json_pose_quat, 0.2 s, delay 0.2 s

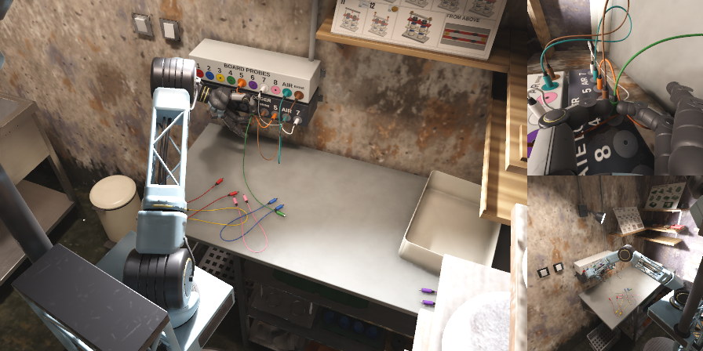R 827 240 239, 38 -84 -39, -8 39 -92, 4, tips 0 -16 157, 30 94 176, 0 12 159, -30 95 177. Base. Camera -249 -486 1239, 59 37 -72, 52 -85 -2
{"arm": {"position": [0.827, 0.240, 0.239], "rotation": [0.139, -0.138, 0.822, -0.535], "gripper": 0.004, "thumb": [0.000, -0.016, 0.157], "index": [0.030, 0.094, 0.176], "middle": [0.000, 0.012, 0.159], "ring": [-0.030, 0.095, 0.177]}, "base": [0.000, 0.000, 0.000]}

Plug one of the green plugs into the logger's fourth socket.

{"arm": {"position": [0.828, 0.239, 0.239], "rotation": [0.136, -0.134, 0.823, -0.535], "gripper": 0.000, "thumb": [0.000, -0.018, 0.157], "index": [0.030, 0.115, 0.165], "middle": [0.000, 0.013, 0.157], "ring": [-0.030, 0.114, 0.166]}}
